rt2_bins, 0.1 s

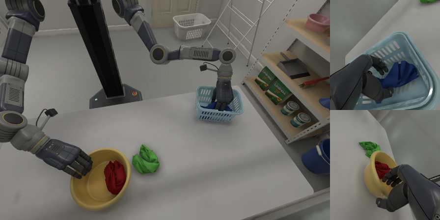R 728 -52 71, 27 11 -96, 42 88 22, 45, tips 15 17 124, 21 77 126, 4 76 125, -12 77 122, -28 78 110. L 576 553 51, 0 -1 -100, -98 18 0, 41, tips 15 -19 124, 23 -75 125, 6 -75 125, -10 -40 66, -21 -39 60. Camera 934 175 633, -54 18 -82, 25 97 5

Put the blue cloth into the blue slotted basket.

0 128 128 128 128 128 128 136 128 128 128 128 128 128 128 128 128 128 128 128 128 128 128 128 128 136 128 128 128 146 128 128 128 128 128 128 128 128 128 128 128 128 128 128 128
